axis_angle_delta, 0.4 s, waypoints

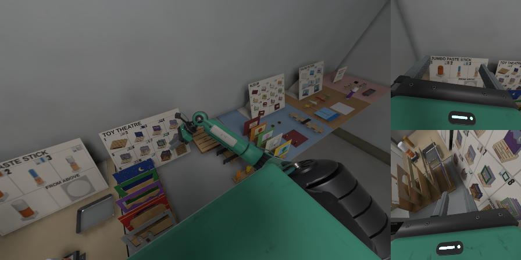R 547 -145 181, 9 77 -63, 93 -29 -22, 33. L 467 517 483, 95 -11 -29, -13 -99 -5, 110. Base. Head -30 46. Camera 123 -40 730, 60 -35 -72, -50 -86 0

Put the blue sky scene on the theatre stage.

right position: 0.6 15.3 -0.2; rotation: 0.11 0.12 0.99 16.0; gripper: 2.9
left position: 0.0 0.1 -0.1; rotation: 0.12 -0.92 -0.37 0.1
base: 0.0 0.0 0.0
